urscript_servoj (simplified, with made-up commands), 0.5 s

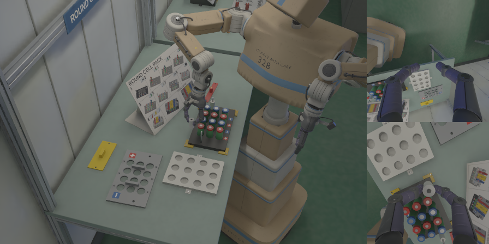R joints 99 30 -112 118 -70 -15 -94, 383 -217 158, 24 0 -97, 1 -100 0, 16, tips 0 -15 145, 0 18 146. L joints 140 39 -118 129 -70 18 20, 358 265 337, 24 0 -97, 89 39 22, 34, tips 0 25 146, 0 -25 146. Torso joints 598. Base. Camera 1311 573 1369, -52 -48 -71, -67 74 0
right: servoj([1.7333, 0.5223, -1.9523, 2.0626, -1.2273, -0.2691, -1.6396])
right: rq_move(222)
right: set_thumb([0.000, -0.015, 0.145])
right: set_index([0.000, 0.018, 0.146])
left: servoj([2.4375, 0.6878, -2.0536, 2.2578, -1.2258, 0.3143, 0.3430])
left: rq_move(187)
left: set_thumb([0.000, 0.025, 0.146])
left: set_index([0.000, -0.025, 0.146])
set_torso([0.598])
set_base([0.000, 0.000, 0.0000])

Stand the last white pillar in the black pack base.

right: servoj([1.6947, 0.3921, -1.9840, 2.1232, -1.2072, -0.3394, -1.5344])
right: rq_move(251)
right: set_thumb([0.000, -0.002, 0.140])
right: set_index([0.000, -0.005, 0.136])
left: servoj([2.4454, 0.6884, -2.0505, 2.2544, -1.2294, 0.3245, 0.3398])
set_torso([0.595])
set_base([0.000, 0.000, 0.0003])
